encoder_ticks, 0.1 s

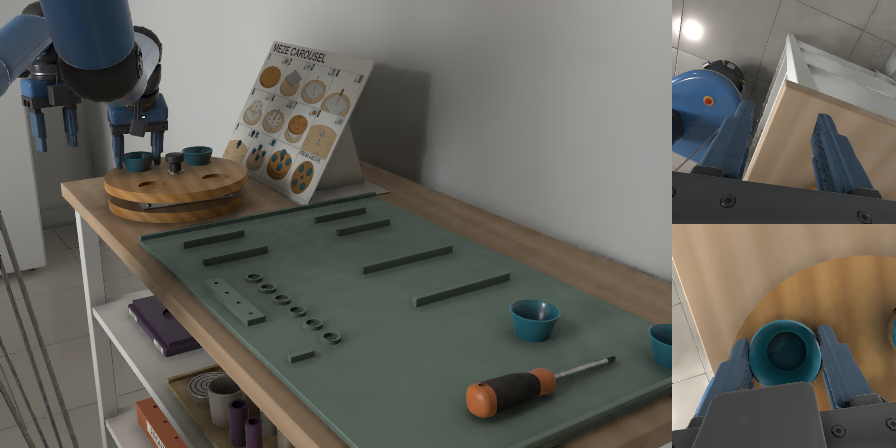R joints -48 29 64 8 -69 -19, 467 264 76, 17 39 -91, 91 -41 0, 56. L joints 36 10 96 0 -107 -131, 416 457 82, 0 0 -100, 100 -9 0, 50. Torso joints 818. Base. Camera -285 -901 429, 70 63 -34, 67 -74 0
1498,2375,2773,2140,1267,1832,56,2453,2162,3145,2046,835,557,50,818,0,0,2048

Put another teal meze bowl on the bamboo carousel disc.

1498,2375,2772,2140,1268,1832,70,2453,2162,3145,2046,835,557,50,818,0,0,2048
